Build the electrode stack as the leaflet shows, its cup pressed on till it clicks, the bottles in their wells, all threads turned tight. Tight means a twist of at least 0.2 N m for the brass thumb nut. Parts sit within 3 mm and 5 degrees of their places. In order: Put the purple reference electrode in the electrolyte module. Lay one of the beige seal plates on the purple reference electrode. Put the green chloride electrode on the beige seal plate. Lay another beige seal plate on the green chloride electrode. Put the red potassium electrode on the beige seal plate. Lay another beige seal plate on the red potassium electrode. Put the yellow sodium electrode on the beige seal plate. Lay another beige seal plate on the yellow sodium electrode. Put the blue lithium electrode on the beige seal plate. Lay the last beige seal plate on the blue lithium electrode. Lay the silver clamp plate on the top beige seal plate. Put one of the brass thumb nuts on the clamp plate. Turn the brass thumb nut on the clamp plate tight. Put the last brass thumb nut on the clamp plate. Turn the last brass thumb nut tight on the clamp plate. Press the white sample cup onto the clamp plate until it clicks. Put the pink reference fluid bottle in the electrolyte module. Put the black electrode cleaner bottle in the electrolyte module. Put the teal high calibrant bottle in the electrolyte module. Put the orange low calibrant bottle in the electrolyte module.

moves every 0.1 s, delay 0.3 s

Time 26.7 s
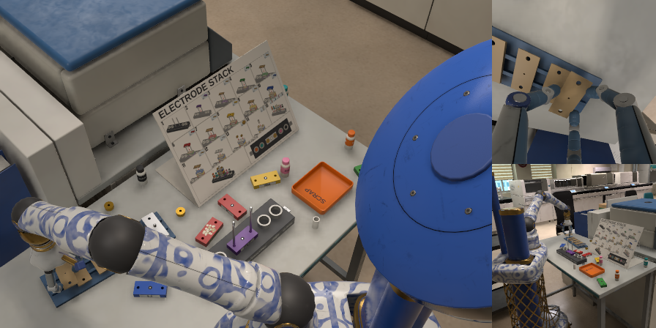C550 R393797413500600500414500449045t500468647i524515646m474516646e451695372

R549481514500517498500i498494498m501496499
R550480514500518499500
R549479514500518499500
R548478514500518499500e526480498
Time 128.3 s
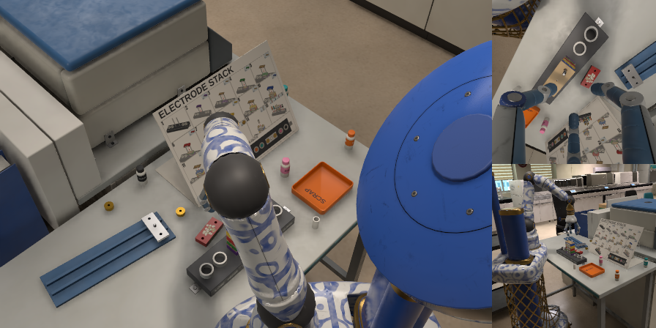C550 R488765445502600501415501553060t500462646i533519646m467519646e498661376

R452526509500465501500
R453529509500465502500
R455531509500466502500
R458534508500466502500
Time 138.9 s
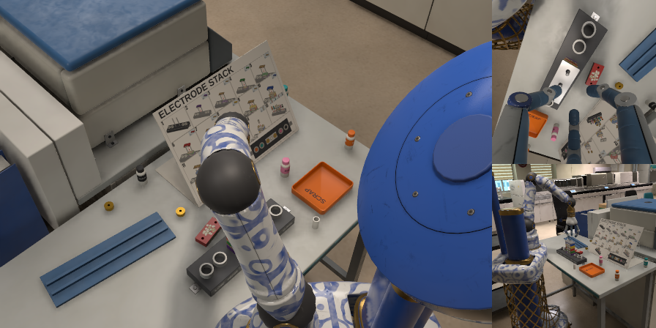C550 R491767447499600498428500570043t500471647i526515646m475514647e494663379

R451510520501497501500t500499501i501500501m498501501
R452517517501497501500t500499500
R452522514501497501500
R452525512501497501500
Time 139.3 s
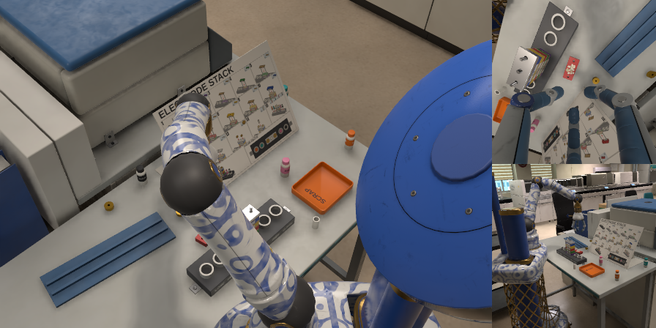C550 R471765457500600498425501567035t500474646i523513646m478512646e480670383

R452525511501497501500e472529512
R452525512501497501500
R452524512501497501500
R452522513501497501500
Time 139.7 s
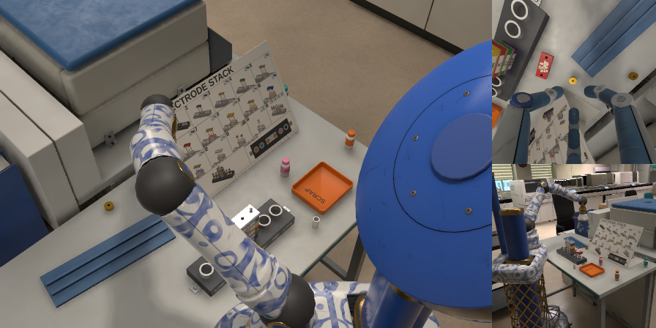C550 R452773463501600499423501563038t500473646i524513647m477513647e468680390

R451522514501497501500
R451523514501497501500
R453525513
R457525513501498502500
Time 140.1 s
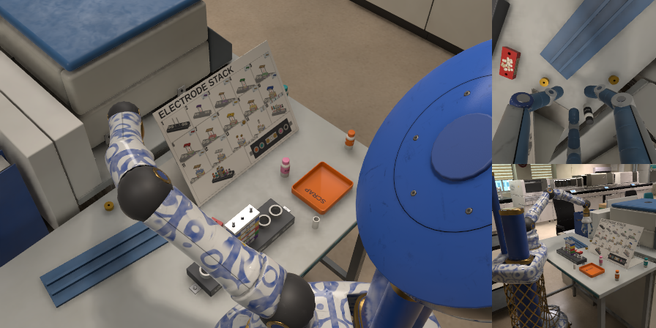C550 R432782467501600499420501560038t500473646i524513647m477513647e458694396

R467523510501498502500
R479519506
R490511503
R497505501
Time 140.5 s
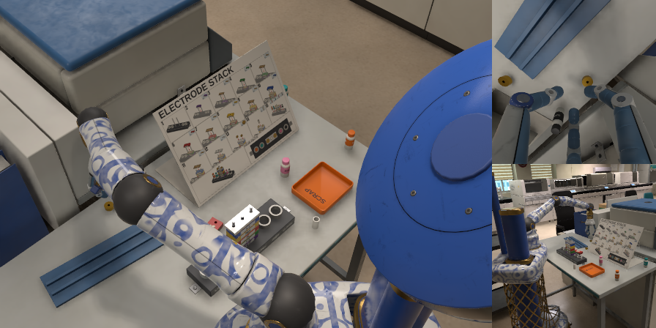C550 R412792472501600500418501557038t500473646i524513647m477513647e452710405

hold
hold
R500500499500503500500
R500501497500507500500
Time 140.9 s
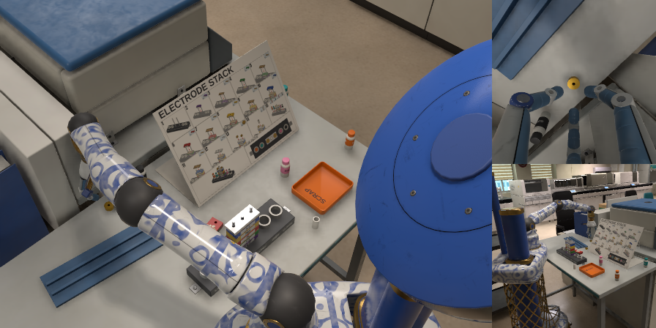C550 R407797474500600500417500556038t500473646i524513647m477513647e451717408

R500506496500511500500e495504494
R499512495500512500500
R499520496500509500500
R500523498
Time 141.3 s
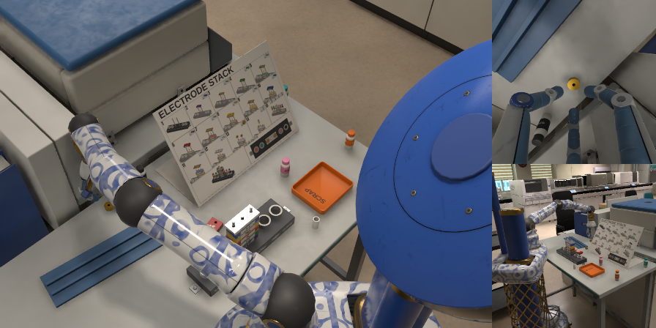C550 R407798473500600500420500560038t500473646i524513647m477513647e451717408

R500520499
R501514500
R501507500
hold
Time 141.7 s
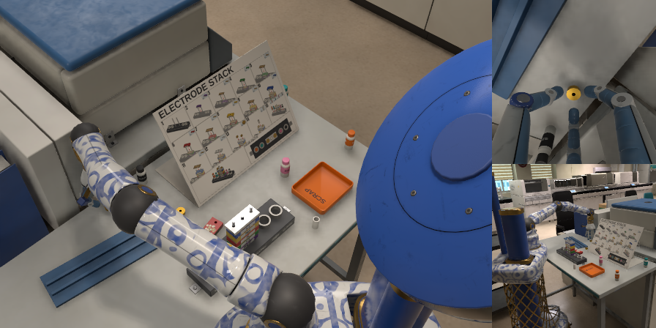C550 R406805472500600500428500570038t500473646i524513647m477513647e449720406

hold
Rt500502501i496499500m503499500
Rt500504501i495497500m505497500
Rt500505500i495497500
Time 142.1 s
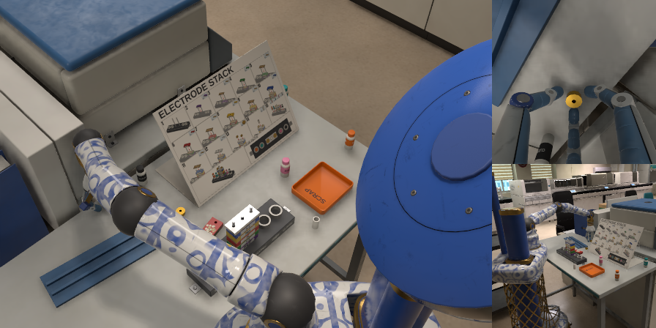C550 R406809472500600500428500570038t500473646i524513647m477513647e449722407

Rt500506500i495497500m505497500
Rt500506500i495497500m505497500
Rt500506500i494497500m505497500
Rt500502499i497499499m502499499
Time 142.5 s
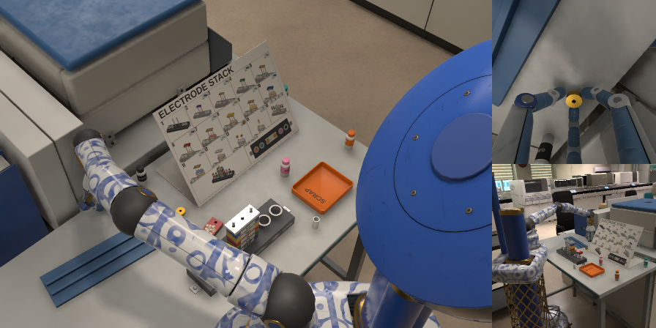C550 R406809472500600500428500570028t500477647i519511647m481511647e448722406

Rt500504497i493497496m506497496
Rt500508496i490494494m511494494
Rt500509496i488493493m513493493
Ri489493494m512494494
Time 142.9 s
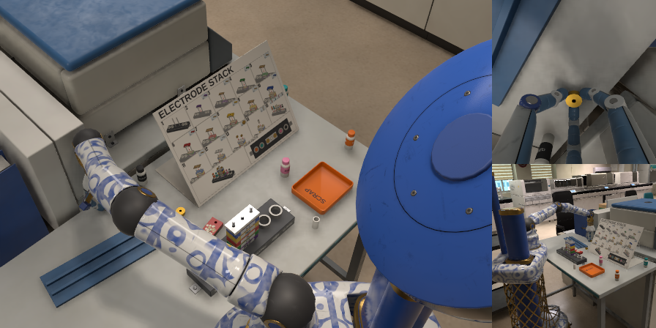C550 R406809472500600500428500570023t500480647i516510648m483510648e449722406

hold
hold
R506488498500498500500
R514475494500495500500
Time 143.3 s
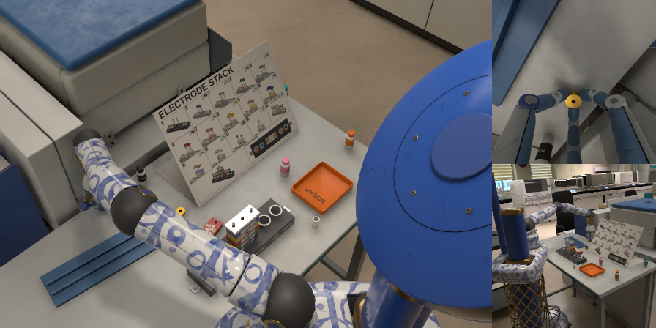C550 R406809472500600500428500570021t500481646i515509646m484509646e448722406

R526467488500484500500
R537466484500474500500
R544467481499468499500
R547468480499467499500e522452479
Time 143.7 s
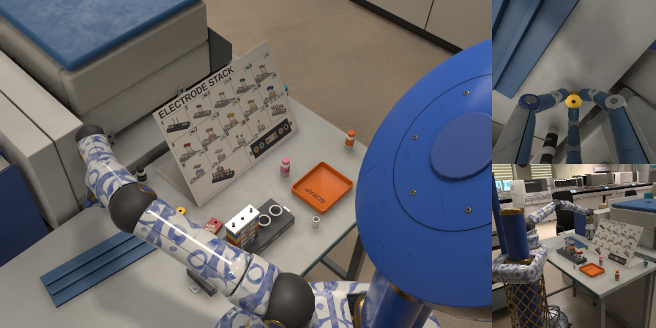C550 R410802470500600500424499565021t500481646i515509646m484509646e449717404

R547469479499466499500
R548470479500466498500
R548470480500466498500
R547471480499467499500
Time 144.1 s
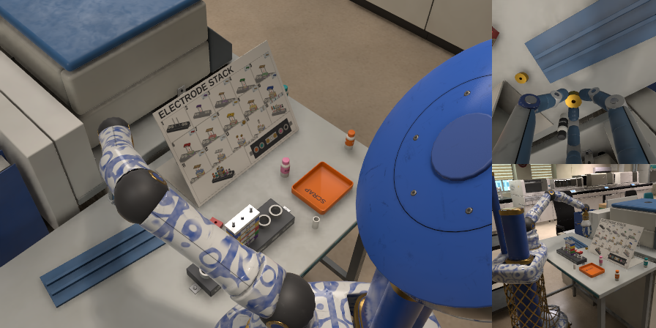C550 R428789463499600500403499526021t500481646i515509646m484509646e456695396

R547471480499467499500
R548471480499467498500
R548471480500466498500
R548472480500466499500
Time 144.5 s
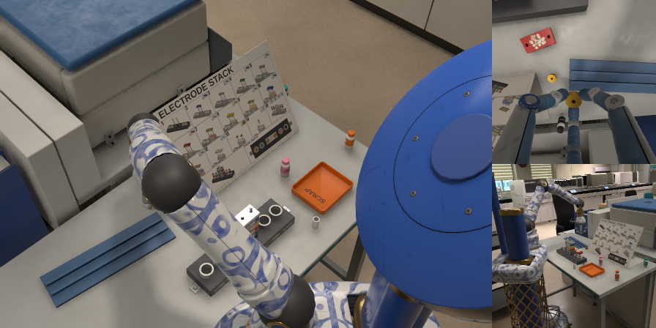C550 R448777455498600500402499478021t500481646i515509646m484509646e472677389

R549474480499467499500
R550479479499467499500
R550491479499467498500
R548503479500469498500
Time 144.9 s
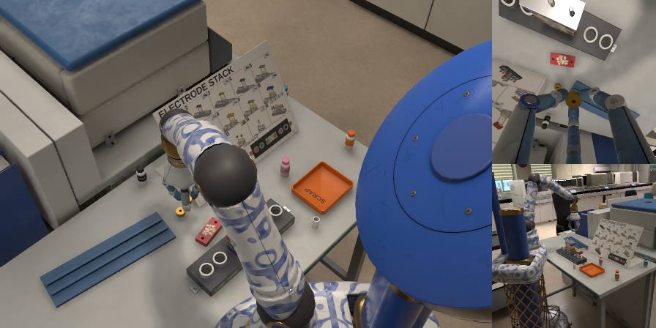C550 R468765446499600501424499435021t500481646i515509646m484509646e494663382

R535513485500478499500
R521517491500488499500
R509513497
Ri490492495m512495495
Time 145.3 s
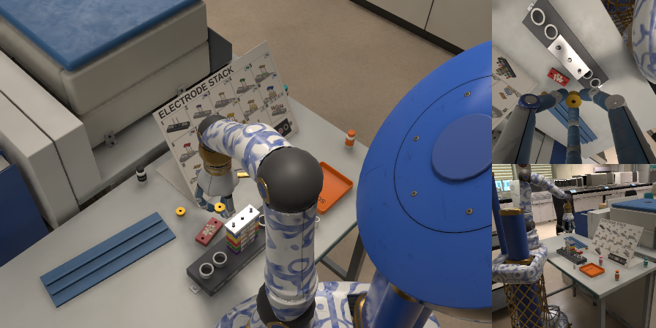C550 R488763438499600501459500409021t500481646i515509646m484509646e518658376

hold
hold
hold
R502501500
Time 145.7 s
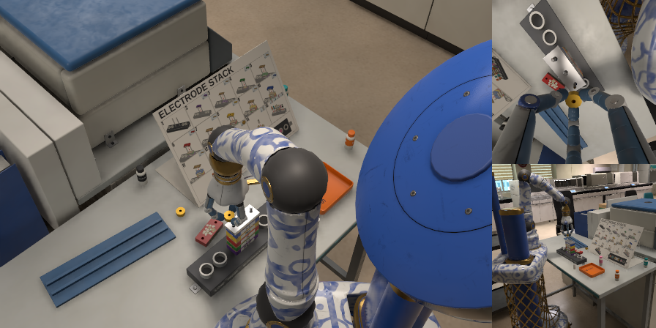C550 R492767437500600500465500406021t500481646i516508647m484509646e520658376

R504502500
R505503500
R504504500
R503504500t500509496i488494494m510494495
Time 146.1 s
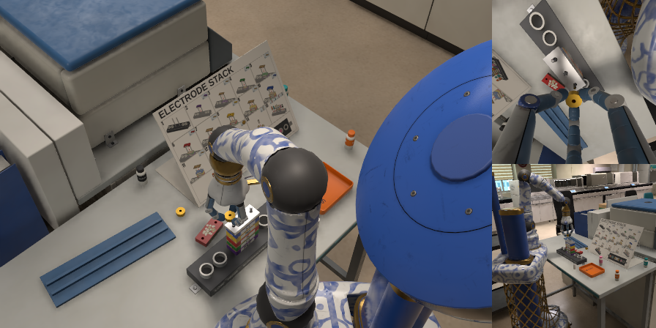C550 R492768437500600500465500406021t500481646i516508647m484509646e520658376

R503504500
R502504500
R501504500
R500504500
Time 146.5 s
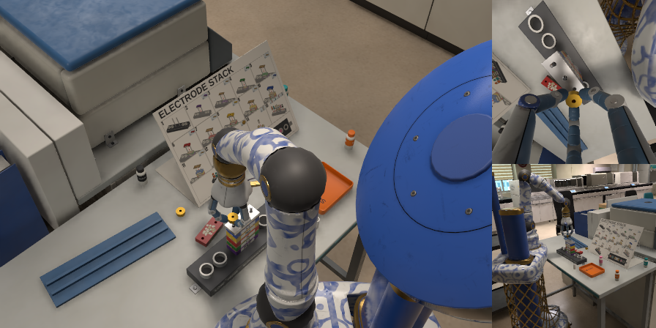C550 R494769437500600500465500406021t500481646i516509647m484509646e519658376

R500504500
R500505500
R500505500
R500505500
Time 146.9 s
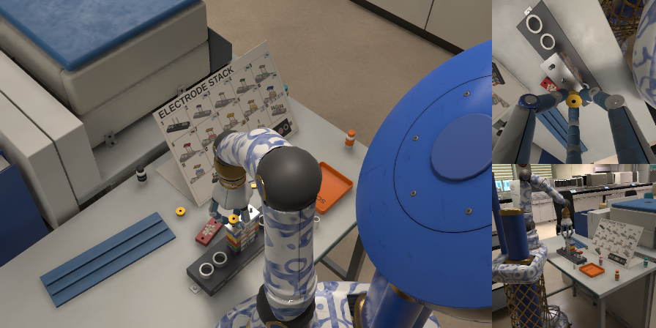C550 R494771437500600500465500406020t500481646i515509647m484509646e518658377

R500503500
hold
R500500500i490492494m512494495
hold
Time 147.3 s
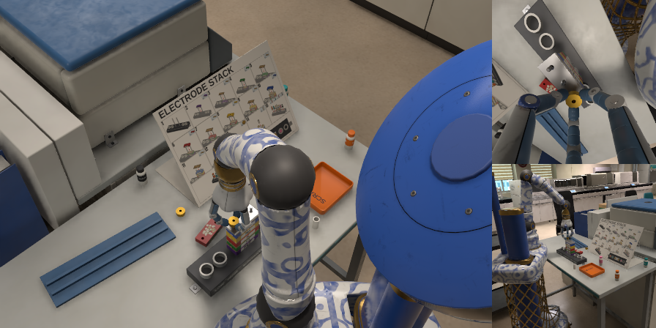C550 R494773437500600500465500406021t500482646i515509647m484509646e516658378

hold
R500500500500506500500
R500500500500517500500
R500501500500532500500
R500500500500545500500
R500500499500554500500
